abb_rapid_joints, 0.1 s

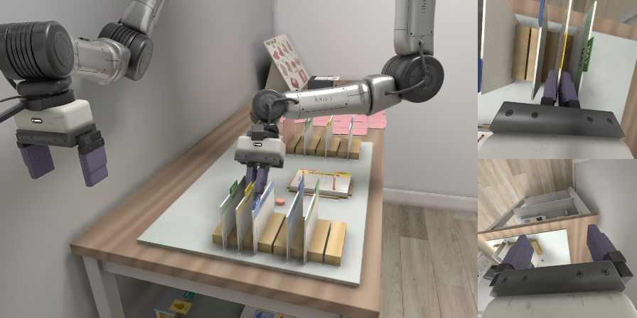R joints 35 15 -25 76 26 -103 20, 580 -222 1005, 0 0 -100, 0 -100 0, 94. L joints 1 10 -63 96 -27 -73 69, 311 -20 862, 58 0 -82, -1 -100 0, 9. Torso joints 641. Base. Camera 949 199 1224, -85 -34 -40, -34 94 -6
T_ROB_R: MoveAbsJ [34.6,15.0,-24.9,75.8,26.2,-102.6,19.8], vmax, fine, tool0;
T_ROB_R: g_MoveTo 94.0;
T_ROB_L: MoveAbsJ [1.3,9.5,-63.3,95.9,-27.1,-73.2,68.5], vmax, fine, tool0;
T_ROB_L: g_MoveTo 8.8;
Set_torso [641.4];
Set_base [0.0,0.0,0.0];

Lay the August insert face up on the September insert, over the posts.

T_ROB_L: MoveAbsJ [1.3,9.5,-63.2,96.0,-27.1,-73.2,68.4], vmax, fine, tool0;
T_ROB_L: g_MoveTo 0.0;
Set_base [-0.2,0.0,0.0];
